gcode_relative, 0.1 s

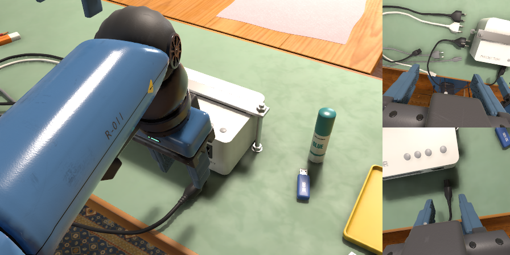R 425 -129 71, 26 0 -97, 0 -100 0, 45. L 501 124 226, 0 0 -100, 0 -100 0, 94. Camera 132 -348 476, 61 42 -67, 55 -84 -3

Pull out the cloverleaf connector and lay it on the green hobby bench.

T1 G91 G1 X-5.2 Y0.1 Z14.6
T2 G91 G1 X-0.1 Y-0.3 Z0.0
